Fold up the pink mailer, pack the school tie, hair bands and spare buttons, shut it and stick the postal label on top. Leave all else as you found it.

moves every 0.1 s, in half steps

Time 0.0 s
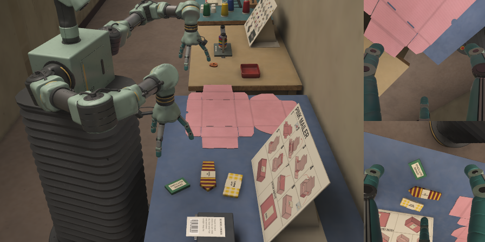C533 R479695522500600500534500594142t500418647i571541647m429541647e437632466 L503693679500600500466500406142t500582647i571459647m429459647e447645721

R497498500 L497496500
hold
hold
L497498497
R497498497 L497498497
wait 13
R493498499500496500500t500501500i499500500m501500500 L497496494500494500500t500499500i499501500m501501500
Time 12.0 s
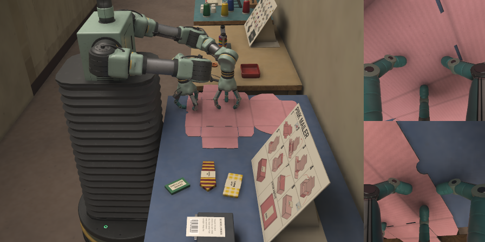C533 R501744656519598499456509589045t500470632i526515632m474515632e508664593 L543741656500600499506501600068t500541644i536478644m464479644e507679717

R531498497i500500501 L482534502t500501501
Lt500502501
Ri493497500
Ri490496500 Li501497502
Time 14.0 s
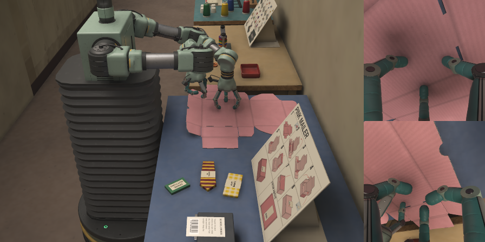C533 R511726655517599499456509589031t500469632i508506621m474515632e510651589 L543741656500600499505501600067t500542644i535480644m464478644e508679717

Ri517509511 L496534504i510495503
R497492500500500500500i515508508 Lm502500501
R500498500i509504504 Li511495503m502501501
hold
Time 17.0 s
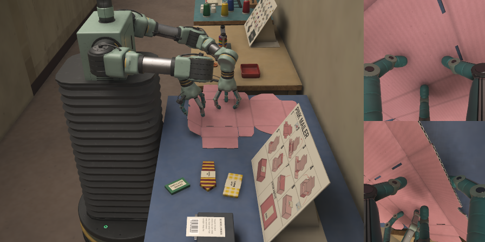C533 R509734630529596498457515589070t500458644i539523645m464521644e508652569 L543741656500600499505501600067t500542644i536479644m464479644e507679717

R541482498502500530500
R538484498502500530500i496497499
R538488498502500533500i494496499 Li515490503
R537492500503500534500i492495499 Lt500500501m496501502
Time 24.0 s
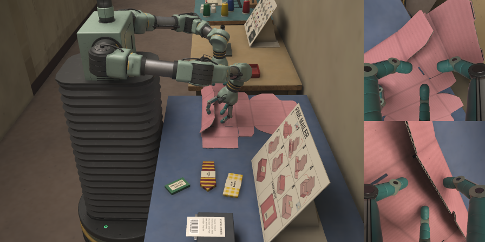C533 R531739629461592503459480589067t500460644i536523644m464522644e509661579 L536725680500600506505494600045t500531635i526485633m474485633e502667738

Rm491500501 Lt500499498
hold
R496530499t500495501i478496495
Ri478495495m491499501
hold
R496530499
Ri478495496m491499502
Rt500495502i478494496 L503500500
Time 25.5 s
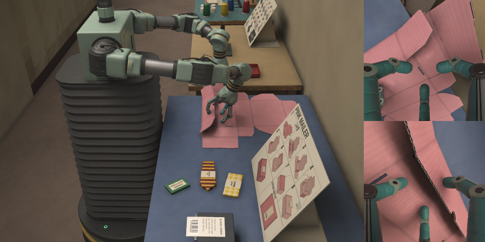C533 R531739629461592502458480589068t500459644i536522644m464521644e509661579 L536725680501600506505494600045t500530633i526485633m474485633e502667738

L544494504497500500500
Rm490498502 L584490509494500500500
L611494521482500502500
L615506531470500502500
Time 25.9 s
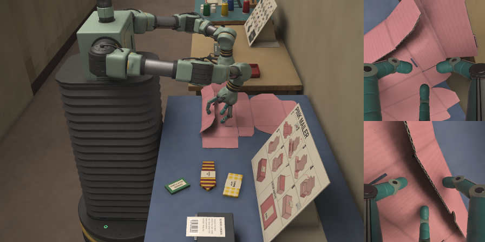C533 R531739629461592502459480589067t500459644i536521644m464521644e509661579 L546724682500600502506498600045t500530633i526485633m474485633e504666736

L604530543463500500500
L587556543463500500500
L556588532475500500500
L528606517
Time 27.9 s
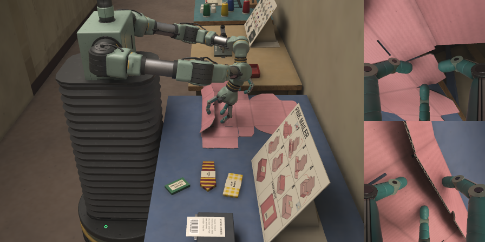C533 R531739629461592502459480589067t500458644i537521644m464521644e509661579 L563741684499596473505527596047t500534634i526485633m474485633e501679732

L498466482t500491497
Ri479495496 L497460475499500501500
Rt500496501 L497458466506502500500t500491497
L497458458513502498500
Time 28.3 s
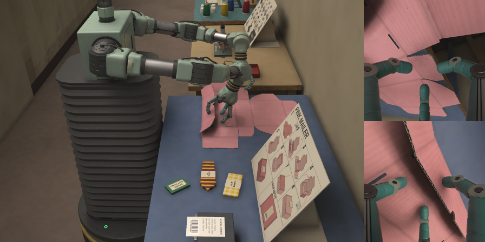C533 R531739629461592502458481589068t500458644i536521644m464521644e509661579 L562735682499596472505528596044t500530632i526485633m474485633e502676733

Rm488500502 L495462448520502500500
Ri480495496 L497466443523500500500
L497462458518500501500t500497501
L498458484510500498500t500500502
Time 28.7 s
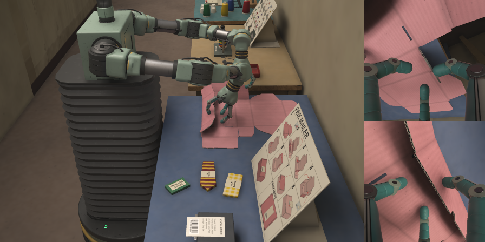C533 R531739629461592502458480589067t500459644i536521644m463521644e509661579 L562728675500599483505517598040t500524630i526485633m474485633e507671727

Rt500496502 L500472520496502490500t500502503
L500496542483502483500t500504502
L499520555474502478500t500505501
L499530558469502475500
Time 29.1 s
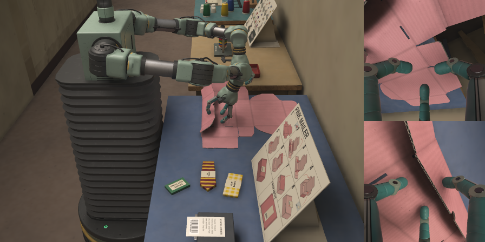C533 R531739629461592502458480589067t500459644i536522644m464521644e509661579 L562726679507597477508523597043t500528632i526485633m474485633e502672735

L499548555466504481500
Ri481494496 L501564545462504491500
L500558514459506499500
L498538479456508502500
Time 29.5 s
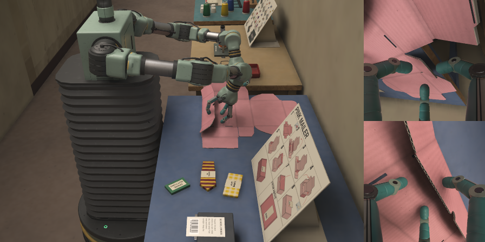C533 R531739629461592502458480589067t500459644i536521644m464521644e509661579 L562735687513589457512542590044t500530632i526485633m474485633e492682744

L498504456456508502500
L497478446459508502500
L498458445470504502500
L498450442483502503500
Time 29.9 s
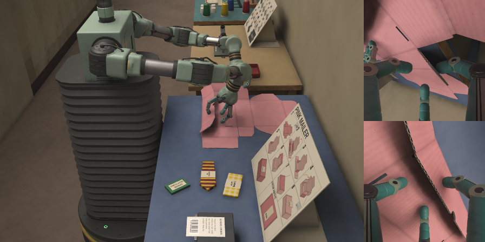C533 R531739629461592502458480589067t500459644i536521644m464521644e509661579 L562733678510577437515562577044t500530632i526485633m474485633e491688742

L498456434494500506500
Rt500495501 L498464425500500508500
L498482417503500511500
L498500417502500513500
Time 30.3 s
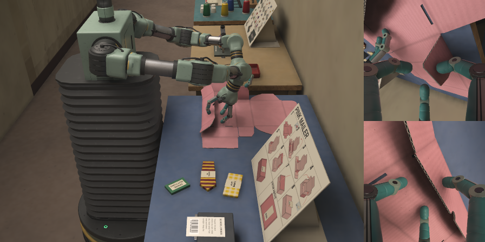C533 R531739629461592502459480589067t500459644i536521644m464521644e509661579 L561727667507576435513564576045t500531633i526485633m474485633e495686737

L498520422500500511500
L499532432500500508500
Ri482494497 L499540446500500506500
L498540459
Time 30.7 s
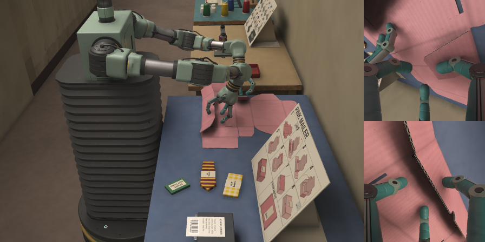C533 R531739629461592502459480589067t500459644i536521644m464521644e509661579 L561731655502576435509564576044t500530632i526485633m474485633e499688729

L498530476
hold
hold
Lt500500501
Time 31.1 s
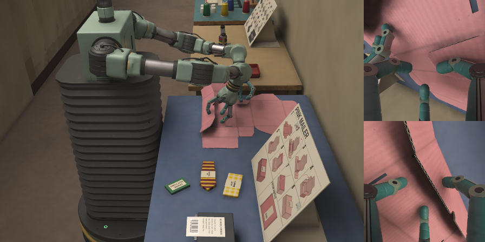C533 R531739629461592502459480589067t500459644i536521644m464521644e509661579 L560735652502576435509564576044t500530632i526485633m474485633e499690726

hold
Rt500496502
hold
hold
L502480513503500500500t500504504i506496507m494496507
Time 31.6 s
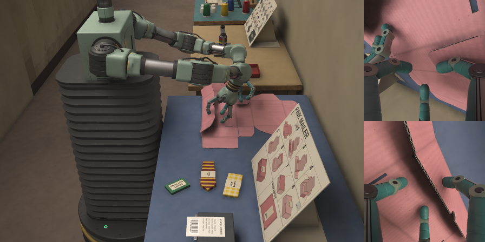C533 R531739629461592502459480589067t500459644i536521644m464521644e509661579 L560734652502576435509564576045t500530633i526485633m473485633e499690726

L503460525510500498500t500512511i508495510m492495510
L505444544520498494500t500514511i509495510m491495510
L503440551531498491500t500512507e510448532
L500442542537496491500t500503500i502499502
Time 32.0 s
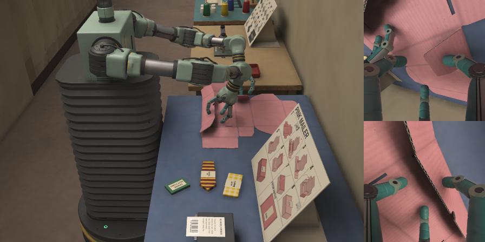C533 R531739629461592502459480589067t500459644i536521644m464521644e509661579 L561726660506583445510554583070t500545645i536479644m463479644e500684731

L496444527542496494500t500501500
L482458510542496500500t500497499
L466470500542498502500
L449484495541498507500t500498500
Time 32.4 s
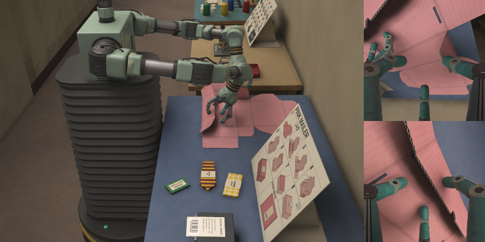C533 R531739629461592502459480589067t500459644i536521644m464521644e509661579 L557720662507594467509533594069t500542644i537479644m463479644e504674731

Rt500495501 L441492495543498508500
L435502492543498511500
Rm487500502 L435514492541498512500
Ri483494497 L445542488534498511500
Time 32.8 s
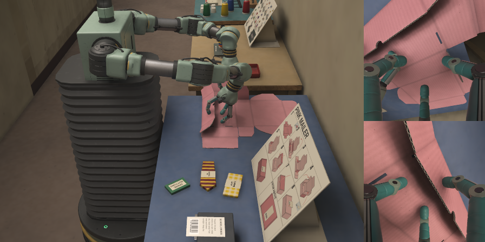C533 R531739629461592502459480589067t500459644i536521644m464521644e509661579 L546721662502599490506510599068t500542644i537479644m463479644e507667728

L457572489526498508500
L474600489516500504500
L487608493
L497588497
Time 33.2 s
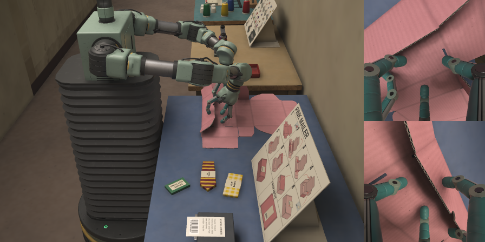C533 R531739629461592502459480589067t500459644i536521644m464521644e509661579 L542735661500600499506501600067t500542644i534479644m463479644e508673722

L501558499
L496544499i505500501
L493532499i508500501
L492524500i509500501
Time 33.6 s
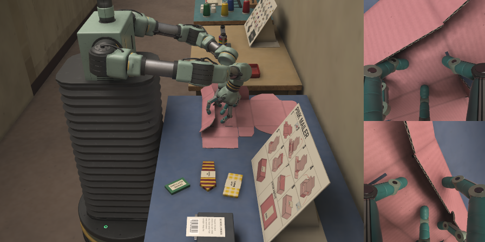C533 R531739629461592503459480589067t500459644i536521644m464521644e509661579 L543741661499600499505501600065t500542644i530478644m463479644e507677721

Ri484495497m487500501 Li510500501
Li511501501
Li512501500
Li513501500
Li513501500
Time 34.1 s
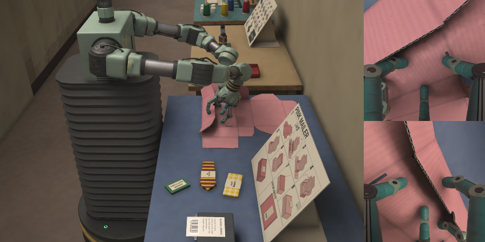C533 R531739629461592502459480589067t500459644i536521644m464521644e509661579 L543741661499600499504501600066t500542644i532479644m464479644e507677721

R494516497499500499500t500492504i486496501m483501504 Li514501500
R493490499500500494500t500491505i487497502
R480472500498500487500m482502504 Li514501500m500500501
R463464503498502476500t500493502i489497501 Lm499500501
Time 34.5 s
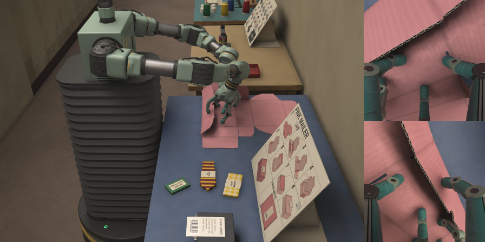C533 R529737629465593502457482589080t500450648i533521647m449522648e509659577 L544741661499600499504501600070t500543644i540480645m464479644e507677721

R446462503497502466500t500502499i491497500m498502500
R436462505497502458500t500505499i495499500m511500499 Lt500499501
R434462505498500456500t500505498i500501499m513500498 Li504500500
R434460505498500456500i503502500 L490518502i503499501m500499501
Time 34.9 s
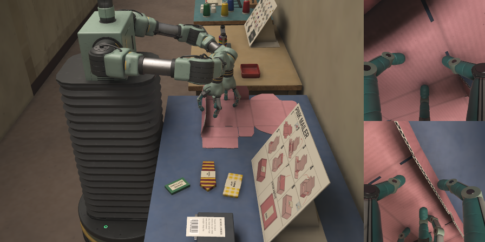C533 R520731629488599500455494589068t500455647i528519647m458523647e508652566 L543741661501600499505501600071t500542644i542480643m463480644e507677721

R443446503498500462500i506502499m505500499 Li502499501
R459422502498500467500i509503500 Li501499501
R460422486500496477500i509502500 L490506502i500499502m500498501
R440446461498486487500 L492484500i499499502
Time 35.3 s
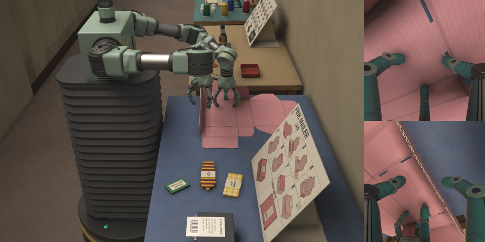C533 R513719629506600500454503589072t500455646i537522647m461523646e507642563 L543741661501600499506500600071t500542644i541479644m462479645e507677721

R417480436499478496500 L477474483i498500502
R402500420497474500500e477486432 L457476450i498500501
R410520418499478501500 L448492436i496500499m501501499
R430546420499484501500 L458514451t500500499i497500499
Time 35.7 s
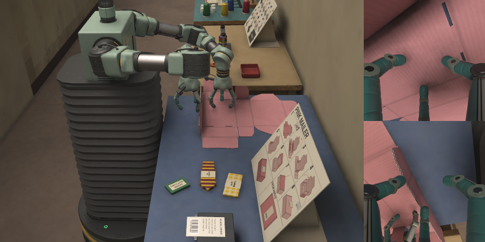C533 R499720616508600500442504582074t500455646i539522647m461523646e503639552 L537739654500600499506501600069t500542645i538479645m464478645e508676719

R457578435 L481530479
R478604462 L496536496
R501598479499498493500 L499532501
R524570484497496477500
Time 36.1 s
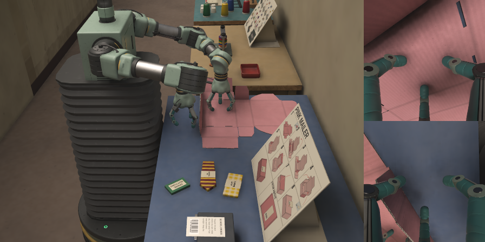C533 R495735609509600500440506580074t500455646i539522647m461523646e501650546 L535741652500600499506501600068t500542643i537479643m464479644e507679717

R539534480495486470500e500510500 Lt500500501
R544514478494474475500e500486500 Li499499501
R539504483491462486500e501472501 Lt500500502
R537498488490456493500e501466501 Li499499502m499499502
